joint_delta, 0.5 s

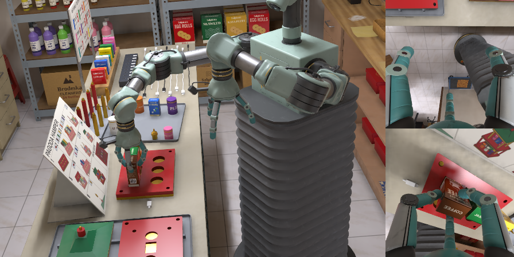R joints 91 19 -96 63 -119 102 -46, 624 -142 98, 1 0 -100, -53 -85 0, 38, tips 0 -26 145, 24 14 146, -24 14 146. L joints 115 37 -84 108 -111 130 -62, 422 163 329, 0 0 -100, 0 -100 0, 142, tips 0 82 147, 71 -41 147, -71 -41 147. Torso joints 374. Base. Camera 1207 1390 1124, -42 -77 -49, -85 52 -8

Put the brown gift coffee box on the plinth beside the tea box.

R493500500499498493503486t500501499i495499498m505499499 L500500500499500500500500 B500500500
